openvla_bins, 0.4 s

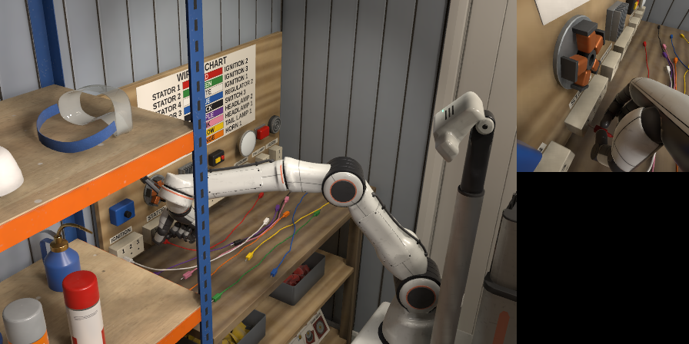R -275 204 1741, -47 77 44, 48 -19 86, 0, tips 26 53 155, 26 80 157, 9 64 89, -14 61 79, -31 59 72. Base. Camera 1011, 1 -89 -45

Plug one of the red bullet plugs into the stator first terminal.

131 128 126 128 128 128 0 128 128 128 128 128 128 128 128 128 128 128 128 128 128 128 128 128 128
